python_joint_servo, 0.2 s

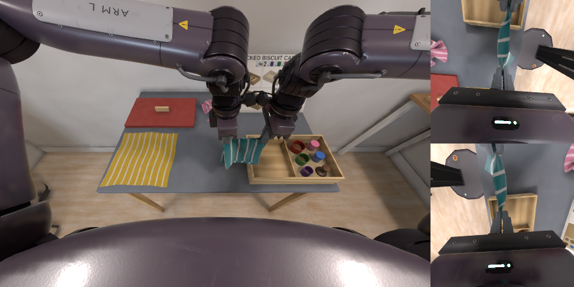R joints 133 45 -116 124 -74 28 76, 395 -152 252, 0 7 -100, 100 1 0, 3. L joints 123 12 -104 107 -70 28 98, 392 -33 253, 0 -7 -100, -100 -1 0, 3. Torso joints 726. Base. Head 0 56. Camera 126 5 625, 56 0 -83, 0 -100 0
right.servo_j([2.314, 0.793, -2.033, 2.171, -1.283, 0.481, 1.335])
right.gripper.move(0.003)
left.servo_j([2.150, 0.202, -1.807, 1.862, -1.213, 0.497, 1.714])
left.gripper.move(0.003)
torso.move(0.726)
base.move(0.000, 0.000, 0.000)
head.move(0.001, 0.978)

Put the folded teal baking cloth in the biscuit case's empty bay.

right.servo_j([2.313, 0.789, -2.031, 2.170, -1.282, 0.482, 1.339])
right.gripper.move(0.004)
left.servo_j([2.150, 0.205, -1.807, 1.864, -1.213, 0.496, 1.713])
left.gripper.move(0.004)
base.move(0.001, -0.048, 0.000)
